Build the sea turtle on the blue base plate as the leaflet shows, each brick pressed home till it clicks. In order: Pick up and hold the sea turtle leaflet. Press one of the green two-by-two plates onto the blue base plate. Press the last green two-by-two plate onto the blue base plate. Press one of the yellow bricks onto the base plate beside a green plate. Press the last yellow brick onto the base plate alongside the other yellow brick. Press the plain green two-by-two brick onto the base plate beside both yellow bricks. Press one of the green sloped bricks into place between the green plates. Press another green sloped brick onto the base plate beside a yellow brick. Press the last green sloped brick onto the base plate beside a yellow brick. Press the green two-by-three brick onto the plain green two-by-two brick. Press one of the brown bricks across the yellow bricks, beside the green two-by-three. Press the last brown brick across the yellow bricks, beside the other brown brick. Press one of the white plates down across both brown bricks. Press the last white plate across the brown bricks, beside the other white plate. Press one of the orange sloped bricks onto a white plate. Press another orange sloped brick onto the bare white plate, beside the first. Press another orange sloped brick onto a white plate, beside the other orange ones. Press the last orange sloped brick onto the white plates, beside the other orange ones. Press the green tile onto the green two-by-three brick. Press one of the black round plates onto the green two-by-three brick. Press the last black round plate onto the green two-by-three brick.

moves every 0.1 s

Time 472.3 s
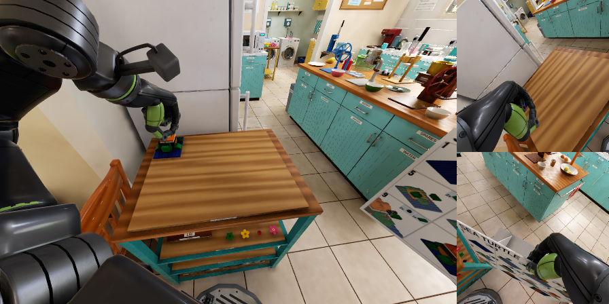C541 R648548277460591507580531551000t515540624i521553626m503554626r487552622l472552609e627541202 L465551323500600500479501402000t517461606i519449607m506456568r490459561l479460555e389535304 E524541

hold
L498499499
hold
hold
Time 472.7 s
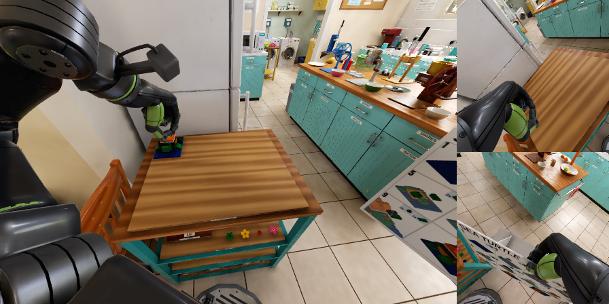C541 R648548277460591507580531551000t515540624i521553626m503554626r487552622l472552609e627541202 L464551323500600500479500402000t517461606i519449607m506456568r490459561l479460555e389535304 E524541

B500500504
B500500512
B500501521
B500502530
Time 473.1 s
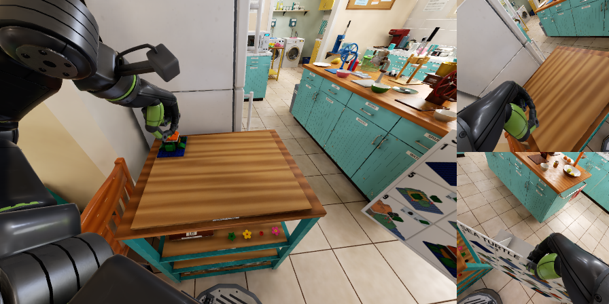C541 R648548277460591508580531551000t515540624i521553626m503554626r487552622l472552609e626541203 L464551323500600500479501402000t517461606i519449607m506456568r490459561l479460555e388535304 E524541

B500502538
L498500500500500500500 B500502545
B500502552
B500502559
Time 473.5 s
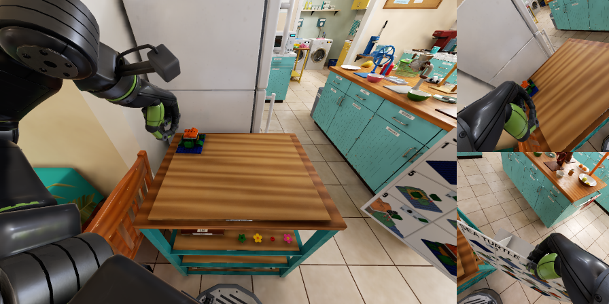C541 R648548277460591507580531551000t515540624i521553626m503554626r487552622l472552609e627541202 L464551323500600500479500402000t517461606i519449607m506456568r490459561l479460555e389535304 E524541

B500502565
B500503570
B500503574
B500503578
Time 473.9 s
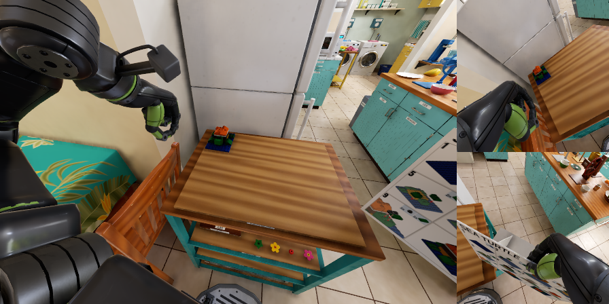C541 R648548277460591507580531551000t515540624i521553626m503554626r487552622l472552609e626541203 L464551323500600500479500402000t517461606i519449607m506456568r490459561l479460555e389535304 E524541

B500503580
B500504581
B499504582
Li500502499 B499503582
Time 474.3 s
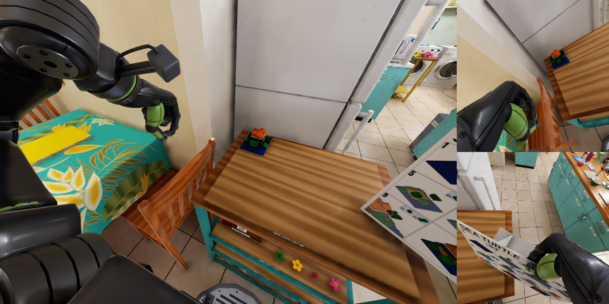C541 R648548277460591507580531551000t515540624i521553626m503554626r487552622l472552609e626541202 L464551323500600500479500402000t517461606i519449607m506456568r490459561l479460555e389535304 E524541

B500503581
B500503580
B500503576
B500503572
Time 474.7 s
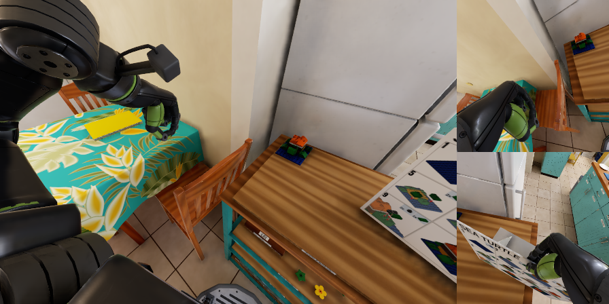C541 R648548277460591507580531551000t515540624i521553626m503554626r487552622l472552609e627541202 L464551323500600500479500402000t517461606i519449607m506456568r490459561l479460555e389535304 E524541

B500503567
B500503563
B500502557
B500502549
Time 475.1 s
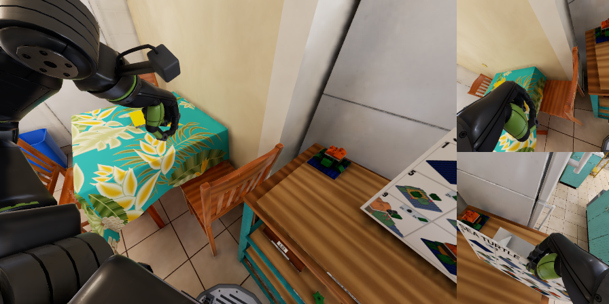C541 R648548277460591507580531551000t515540624i521553626m503554626r487552622l472552609e627541202 L464551323500600500479500402000t517461606i519449607m506456568r490459561l479460555e389535304 E524541

B500502542
B500501534
B500501526
B500501517
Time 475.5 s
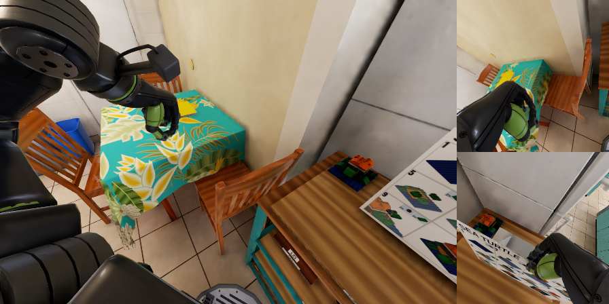C541 R648548277460591507580531551000t515540624i521553626m503554626r487553622l472552609e627541203 L464551323500600500479500402000t517461606i519449607m506456568r490459561l479460555e388535303 E524541

B500500509
hold
hold
hold
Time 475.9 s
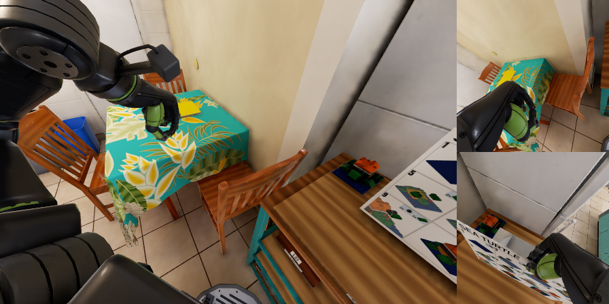C541 R648548277460591507580531551000t515540624i521553626m503554626r487552622l472552609e627541202 L464551323500600500479500402000t517461606i519449607m506456568r490459561l479460555e389535304 E524541

hold
hold
R499498496
R499498493
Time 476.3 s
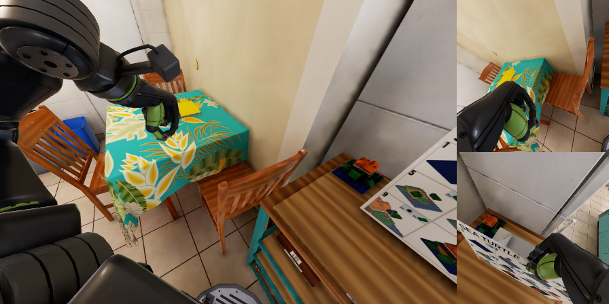C541 R648548276460591507580531551000t515540624i521553626m503554626r487553622l472552609e627541202 L464551323500600500479500402000t517461606i519449607m506456568r490459561l479460555e389535304 E524541

hold
hold
hold
hold
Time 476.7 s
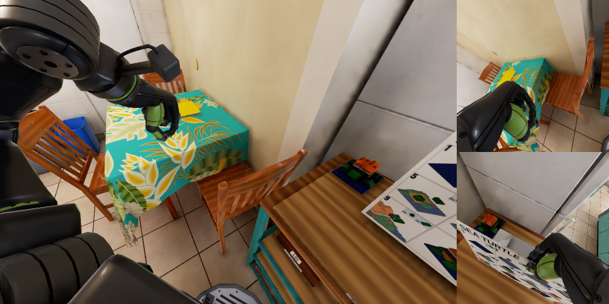C541 R648548275460591507580531551000t515540624i521553626m503554626r487552622l472552609e627541201 L464551323500600500479500402000t517461606i519449607m506456568r490459561l479460555e389535304 E524541

R499505499
R499512499
R499516499499501500500
R499516499
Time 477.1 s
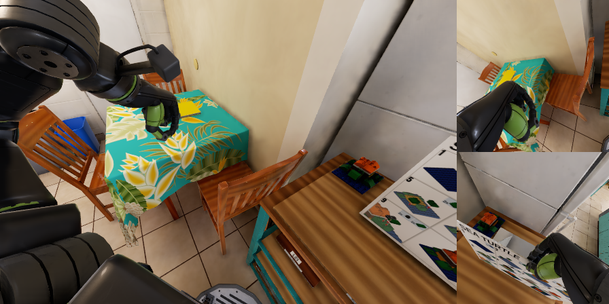C541 R648553275460591507580532551000t515540624i521553626m503554626r487552622l472552609e627543199 L464551323500600500479500402000t517461606i519449607m506456568r490459561l479460555e389535304 E524541

R499512500
R500506501
R503505502499500502500
R507507505498500504500
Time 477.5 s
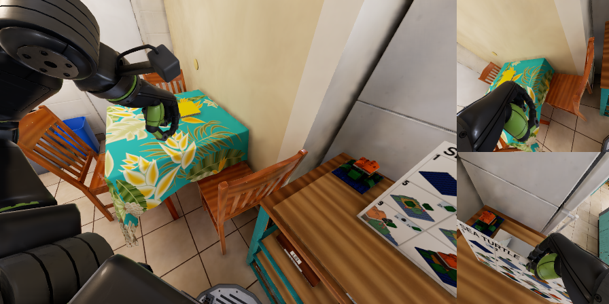C541 R649556276459591507580532550000t515540624i521553626m503554626r487552621l472552609e627544199 L464551323500600501479501402000t517461606i519449607m506456568r490459561l479460555e389535305 E524541

R512509507496500506500
R515511509495499507500
R515512509495499507500
R513512508496500507500t503519492i499485493m501498499
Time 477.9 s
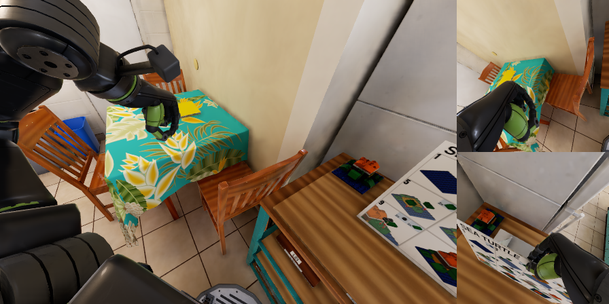C541 R656559279451587503577542549000t515540624i521553626m503554626r487552621l472551609e627542207 L464551323500600500479501402000t517461606i519449607m506456568r490459561l479460555e389535304 E524541

R510512506496500506500
R507510504497500504500
R503508503497500503500
R500507501
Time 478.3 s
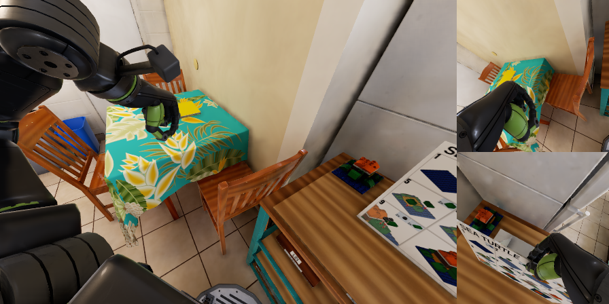C541 R660561281445583500574549547000t516540624i521552625m504553625r487552621l472551609e627540214 L464551323500600500479500402000t517461606i519449607m506456568r490459561l479460555e389535304 E524541

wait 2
R497504499
hold
Li500501499
R499498500500500500500
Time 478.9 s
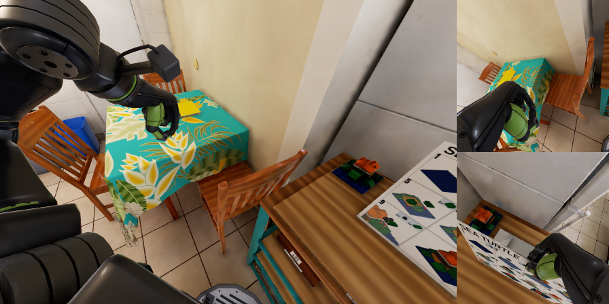C541 R660562281445583500574549547000t516540624i521552625m504553625r487552621l472551609e627540214 L464551323500600500479500402000t517461606i519449607m506456568r490459561l479460555e389535304 E524541

hold
hold
Rt501519493i498486494m500499500r500497499
hold
R499498499
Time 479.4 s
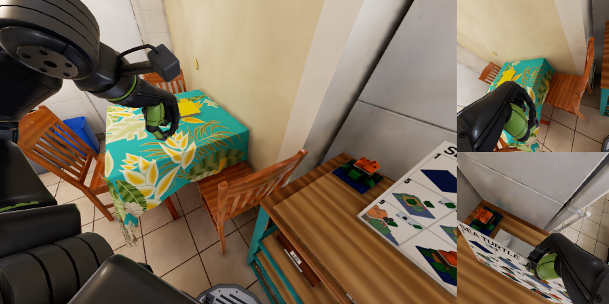C541 R660561282445583500574549547000t515540624i520553626m504554626r487552622l472551609e627540215 L464551323500600500479500402000t517461606i519449607m506456568r490459561l479460555e389535304 E524541

hold
hold
hold
R499498499
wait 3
Rt502516494i500487495m500498499
Rt501507498i500495498m500499500r500499499
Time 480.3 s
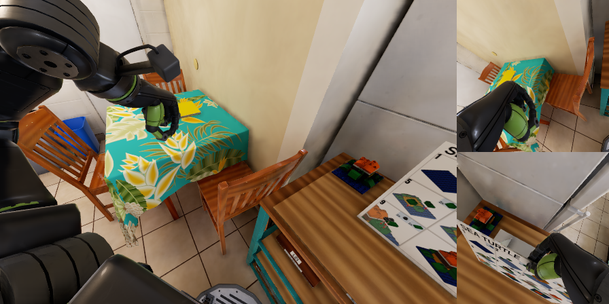C541 R661561281445583500574549547000t515540625i519553626m504554626r486552622l472551609e627540215 L464551323500600500479500402000t517461606i519449607m506456568r490459561l479460555e389535304 E524541

Rt500499500i500501500m500501500r500501500l500501500
Rt500497500i500503500m500503500r500503500l500503500
Rt500496500i500505500m500505500r500504500l500505500
Rt500489499i500511500m500511499r500513500l500510500
Rt500491500i501513500r501511500l500510500
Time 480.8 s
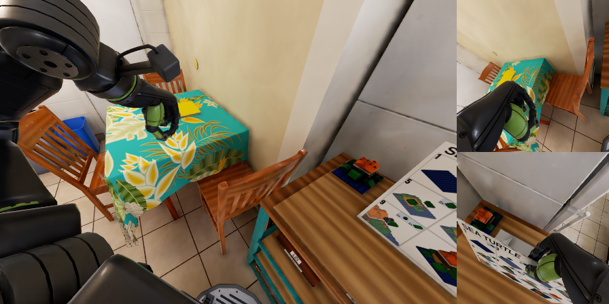C541 R661561281445583500574549547011t514534625i519560626m504560626r486559622l473557609e627540215 L464551323500600500479500402000t517461606i519449607m506456568r490459561l479460555e389535304 E524541

Ri502510499m500505500l500508500
Ri502503499m500501500l500504500
Ri501498500l500504500 Li500502499
Ri500496500
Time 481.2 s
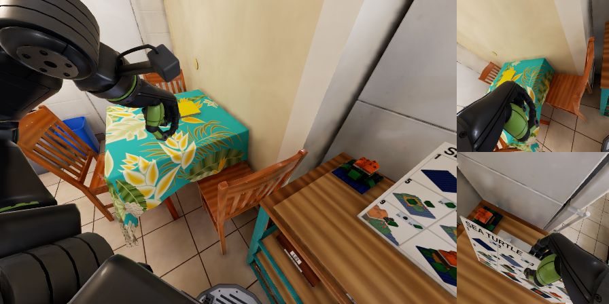C541 R661561281445583500574549547024t515528625i521568625m504566626r487566622l473566609e627540215 L464551323500600500479500402000t517461606i519449607m506456568r490459561l479460555e389535304 E524541

R498499500
R499499500499500500500m500498500
R503491502m500499500
R508480505
